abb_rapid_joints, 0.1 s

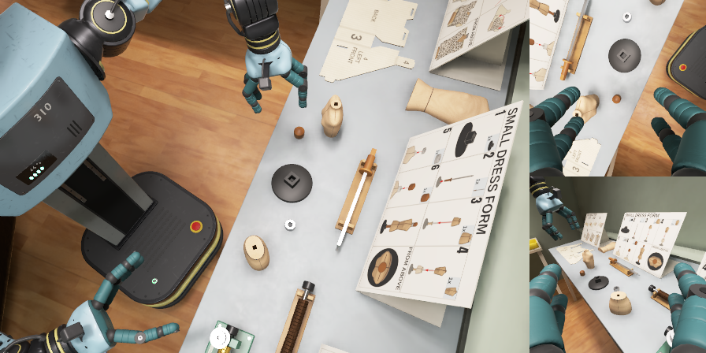R joints -3 28 4 132 -88 61 -127, 425 -93 267, 39 91 -12, 91 -40 -12, 112, tips 19 -66 131, 19 66 131, -19 66 131, -19 -66 131. L joints 54 96 -35 129 -81 88 -111, 386 344 266, 25 -7 -97, -81 -56 -17, 75, tips 19 45 131, 19 -46 131, -19 -46 131, -19 46 131. Torso joints 655. Base. Camera 660 -32 961, -27 29 -92, 82 57 -6
T_ROB_R: MoveAbsJ [-3.2,28.0,3.6,131.8,-88.2,61.4,-126.8], vmax, fine, tool0;
T_ROB_R: g_MoveTo 111.7;
T_ROB_R: Set_thumb [18.6,-65.8,131.2];
T_ROB_R: Set_index [18.6,65.7,131.2];
T_ROB_R: Set_middle [-18.6,65.7,131.2];
T_ROB_R: Set_ring [-18.6,-65.7,131.2];
T_ROB_L: MoveAbsJ [53.7,95.9,-35.3,128.8,-80.9,87.9,-110.9], vmax, fine, tool0;
T_ROB_L: g_MoveTo 74.9;
T_ROB_L: Set_thumb [18.6,44.7,131.4];
T_ROB_L: Set_index [18.6,-46.4,131.4];
T_ROB_L: Set_middle [-18.6,-46.4,131.4];
T_ROB_L: Set_ring [-18.6,46.4,131.4];
Set_torso [655.0];
Set_base [0.0,0.0,0.0];

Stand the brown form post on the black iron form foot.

T_ROB_R: MoveAbsJ [-3.3,28.0,3.6,131.8,-88.0,61.4,-126.9], vmax, fine, tool0;
T_ROB_L: MoveAbsJ [52.9,74.2,-36.9,111.1,-91.7,100.3,-123.6], vmax, fine, tool0;
T_ROB_L: g_MoveTo 56.2;
T_ROB_L: Set_thumb [18.6,33.7,131.4];
T_ROB_L: Set_index [18.6,-35.4,131.4];
T_ROB_L: Set_middle [-18.6,-35.4,131.4];
T_ROB_L: Set_ring [-18.6,35.4,131.4];
